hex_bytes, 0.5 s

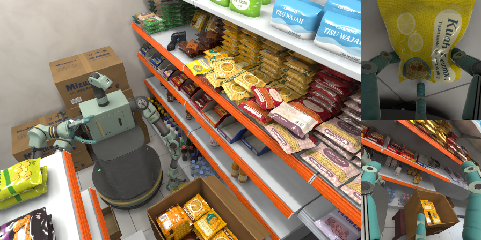R -496 776 839, 97 7 23, 24 -3 -97, 142, tips 0 -82 147, 71 41 147, -71 41 147. L -160 1737 1060, -1 100 0, 51 1 -86, 86, tips 0 61 147, 40 -24 147, -39 -23 147. Camera 1764, -4 67 74, 100 7 0

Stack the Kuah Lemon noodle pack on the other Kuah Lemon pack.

8008008018008008000008008008008008008008008008007C881F8318067E6803683800800800800800800800800800
